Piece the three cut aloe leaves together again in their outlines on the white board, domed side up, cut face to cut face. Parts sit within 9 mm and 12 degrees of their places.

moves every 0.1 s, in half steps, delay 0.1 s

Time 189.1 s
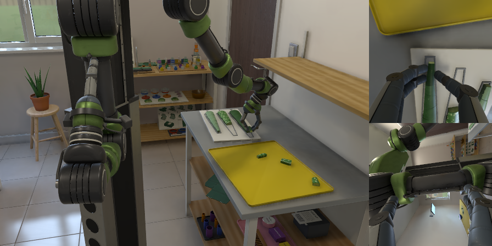C523 R449554427490486598494599514126t500425646i512574647m488574647e444601457 L585666633500600500400500495012t500516645i512487646m488486646e544581579

L499526503500490500500
L497524504502494499500
L497518504
L496512502t500497499i500503499m500502500
Lt500499500i500501500m500501500
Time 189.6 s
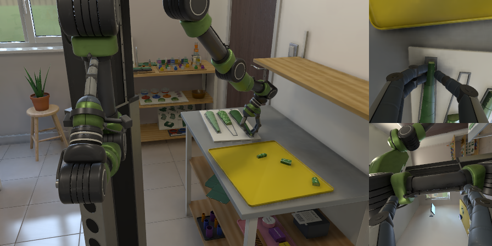C523 R449554427490486598494599514126t500425646i512574647m488574647e444601457 L585672634500600500401500490012t500516645i512487646m488486646e547576582

L497502499t500501500i500499500m500499500
Lt500502500i500497500m500498500
L497498499t500503500i500496500m500496500
L497482499t500504499i500495500m500495500
L495468498t500503500i500495501
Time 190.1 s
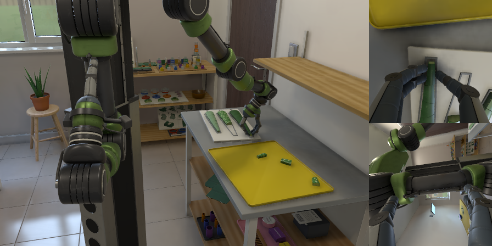C523 R449554427490486598494599514126t500425646i512574647m488574647e444601457 L585672634500600500401500490017t500518645i512485646m488484646e548575583

L479460486503498496500i500495500m500497500
L457464471506494494500t500501501m500498501
L459468452512486485500t500507501i500492501m500492501
L488470434522476468500i500493501
L528476417524462460500
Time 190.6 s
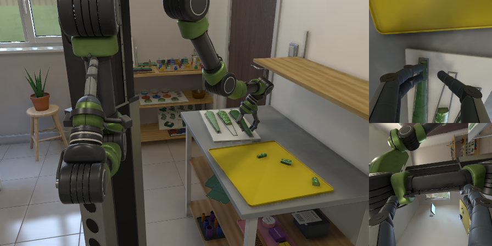C523 R449554427489486598494599514126t500425646i512574647m488574647e444601457 L580665629506600505401507485030t500524645i512477647m488477647e536588572

L563486401515452460500
L582492389504444464500
L581500380491440471500
L570502372484438479500
L557502364476438485500
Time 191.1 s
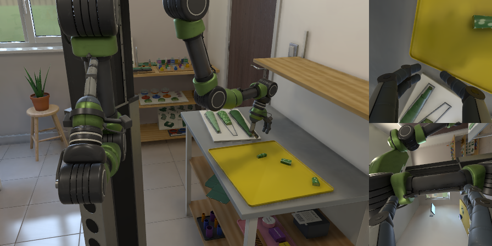C523 R449554427489486598494599514126t500425646i512574647m488574647e444601457 L595662607526594520420533450037t500527646i512473647m488473647e525597555

L541504359474442493500
L524506356470446502500
L524510365471456513500
L536514384473468521500
L548516411476480527500
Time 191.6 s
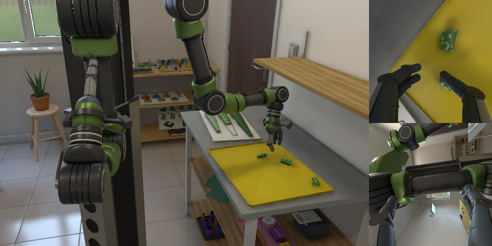C523 R449554427489485598494599514126t500425646i512574647m488574647e444601457 L603664577519597512447520418037t500527646i512473647m488473647e523599549

L549518435480490531500
L541512458485496526500
L530506475491498516500
L517500489
L507498496
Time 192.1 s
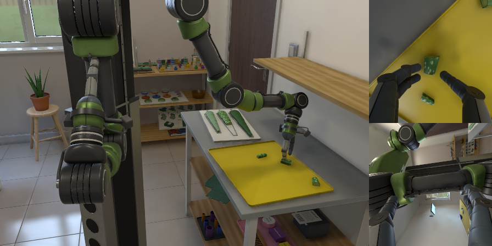C523 R449554427490486598494599514126t500425646i512574647m488574647e444601457 L612667565500600501451501413037t500527646i512473647m488473647e541592552

hold
hold
L500498500
hold
L500508500
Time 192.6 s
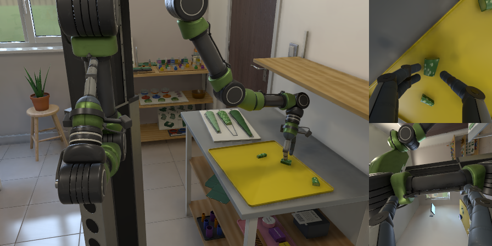C523 R449554427490486598494599514126t500425646i512574647m488574647e444601457 L613667565500600500451500413037t500527646i512473647m488473647e542591552

L499524498500502500500
L499534498t500495500i500506500m500506500
L499534498
L500526500t500495500i500506500m500506500
L498516501t500495500i500506500m500506500
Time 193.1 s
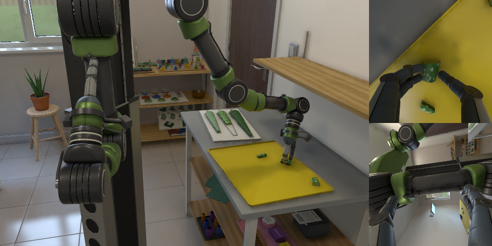C523 R449554427490486598494599514126t500425646i512574647m488574647e444601457 L613673564500600500450500413028t500523646i512478647m488478647e545590553

L498508501t500498499i500502499m500501499
Lt500495498i500504498m500503498
Lt500494497i500504498m500504498
L497502499t500494498
L497492499t500495499
L497474499i500504499
